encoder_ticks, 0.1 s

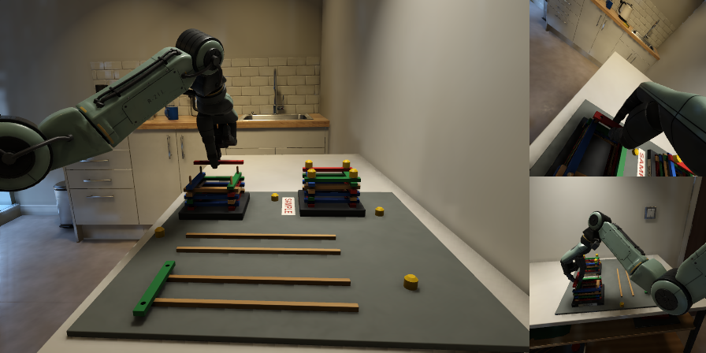R joints -34 24 98 26 -94 -40, 505 409 118, 2 0 -100, 14 99 0, 1, tips 20 42 148, 22 70 150, 8 54 76, -13 52 67. Torso joints 690. Base. Camera 605 -366 284, 2 96 -26, 100 -3 -2
1662,2321,3164,2346,976,1595,1,20,42,148,22,70,150,8,54,76,-13,52,67,690,0,0,2048

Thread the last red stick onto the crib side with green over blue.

1662,2316,3157,2346,988,1589,0,21,54,145,23,58,146,8,54,76,-13,52,67,690,0,0,2048
